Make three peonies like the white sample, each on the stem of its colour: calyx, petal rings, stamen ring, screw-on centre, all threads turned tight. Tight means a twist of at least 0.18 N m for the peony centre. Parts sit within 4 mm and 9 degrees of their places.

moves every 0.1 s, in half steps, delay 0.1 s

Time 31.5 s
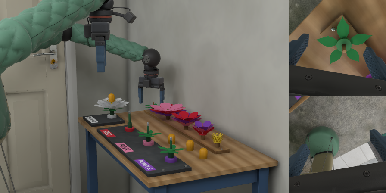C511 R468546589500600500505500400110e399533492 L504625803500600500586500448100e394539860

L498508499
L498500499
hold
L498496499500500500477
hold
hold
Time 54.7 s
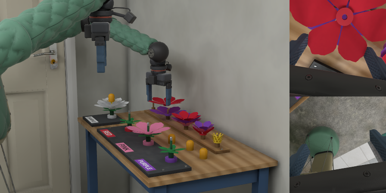C511 R468547588500600500505500400110e399534492 L510610754501600501568500427102e422525840

L429472439500514500500e506484492
L424482434499514502500e509484489
L423488434499516502500e513486486
L423492434499516502500e519492482
L424494432500516500500e523490480
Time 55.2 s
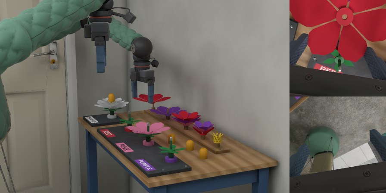C511 R468547588500600500505500400110e399534492 L493604738501600501558500418102e422521839

L429496439500514500500e523490480
L433498445499514502500e523492478
L443500452497516501500
L456502462497516501500
L470504475500512500500
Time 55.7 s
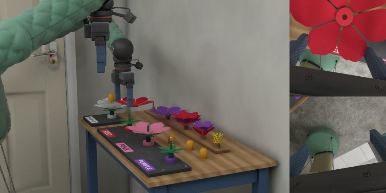C511 R468547588500600500505500400110e399533492 L474603721501600500544500410102e427517834

L478504486500508500500
L490502493
L496498500500502500500
L497496501500502500500
hold
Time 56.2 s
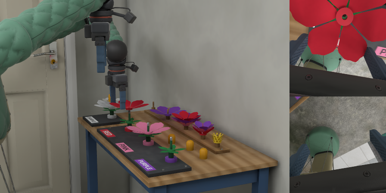C511 R468547588500600500505500400110e399533492 L470604718501600500539500408102e428517833

hold
L499500502
L498504504
L498506504499500497500
L499508502
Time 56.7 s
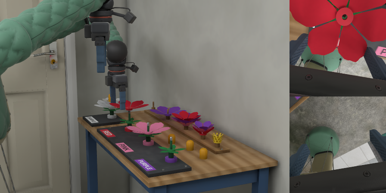C511 R468547588500600500505500400110e399533492 L470605718501600500539500408102e428518833

L497508501
L497508501
L497508501
L497510501
L497510501
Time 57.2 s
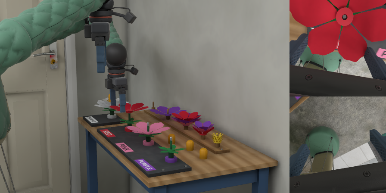C511 R468547588500600500505500400110e399533492 L470608718502600500539499408102e429519833

L497510501
L497508501
hold
L498500504
hold
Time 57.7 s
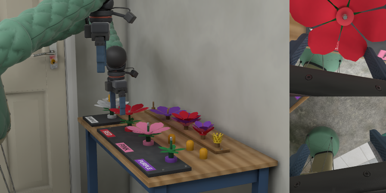C511 R468547588500600500505500400110e399533492 L470610718502600500539499408102e429521833

hold
L497504501497500505500e508502493
L499510502495500511500
L499518502496500509500
L499522502
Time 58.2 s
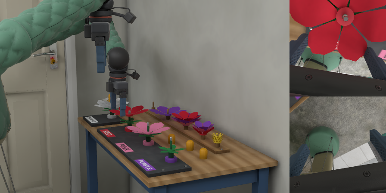C511 R468547588500600500505500400110e399533492 L470612718497600498539499408102e430521833

L497520501
L497514501500500500510
L497506501
hold
hold
